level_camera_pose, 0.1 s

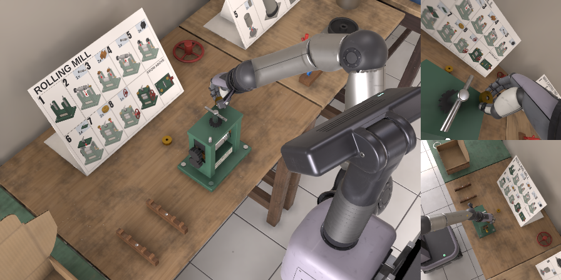R 30 1048 898, 0 100 -1, -57 1 82, 23, tips 12 23 104, 18 58 105, 3 58 105, -10 53 102. Base. Camera 1241, 0 81 59, 100 0 0
R507762475500600499443501582023t500500500i500500500m500500500r500500500 B500500500

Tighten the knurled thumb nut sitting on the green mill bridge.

R507762475500600500493500600008t503512497i500491498m500496499
